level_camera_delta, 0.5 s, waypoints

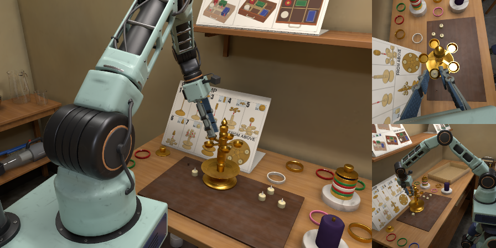R 102 431 931, 37 92 -14, -34 -1 -94, 32. Base. Camera 624, 1 41 91, 100 -2 0

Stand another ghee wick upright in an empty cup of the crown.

R489489504500500500501 B500500500
